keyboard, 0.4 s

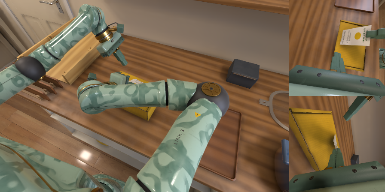R -65 450 375, 39 61 70, 29 -80 53, 0. L -102 445 506, 46 86 -20, -48 6 -88, 0. Base. Camera 605, -2 81 58, 100 3 0

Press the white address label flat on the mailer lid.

R> a5 f40 s10 L> d39 f25 s39 i6 q1 j10
